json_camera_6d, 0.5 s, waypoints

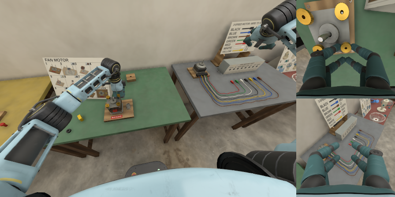R 518 -266 461, 58 -11 81, 71 56 -43, 28, tips 18 -22 131, 19 22 131, -19 22 131, -19 -23 131. L -180 -21 651, 0 60 80, -7 -80 60, 20, tips 19 18 131, 19 -17 131, -19 -7 127, -19 7 127. Base. Camera 1445, 0 -61 -79
{"right": {"position": [0.518, -0.266, 0.461], "rotation": [0.404, -0.820, -0.405, 0.708, 0.561, -0.429], "gripper": 0.028, "thumb": [0.018, -0.022, 0.131], "index": [0.019, 0.022, 0.131], "middle": [-0.019, 0.022, 0.131], "ring": [-0.019, -0.023, 0.131]}, "left": {"position": [-0.180, -0.021, 0.651], "rotation": [-0.998, 0.051, -0.042, -0.066, -0.795, 0.603], "gripper": 0.020, "thumb": [0.019, 0.018, 0.131], "index": [0.019, -0.017, 0.131], "middle": [-0.019, -0.007, 0.127], "ring": [-0.019, 0.007, 0.127]}, "base": [0.000, 0.000, 0.000]}

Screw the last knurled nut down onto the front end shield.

{"right": {"position": [0.519, -0.266, 0.462], "rotation": [0.404, -0.820, -0.405, 0.708, 0.561, -0.428], "gripper": 0.028, "thumb": [0.018, -0.022, 0.131], "index": [0.019, 0.022, 0.131], "middle": [-0.019, 0.023, 0.131], "ring": [-0.019, -0.022, 0.131]}, "left": {"position": [-0.181, -0.028, 0.656], "rotation": [-0.820, 0.454, -0.348, -0.572, -0.653, 0.496], "gripper": 0.027, "thumb": [0.019, 0.022, 0.131], "index": [0.019, -0.021, 0.131], "middle": [-0.019, -0.010, 0.128], "ring": [-0.019, 0.010, 0.128]}, "base": [0.000, 0.000, 0.000]}
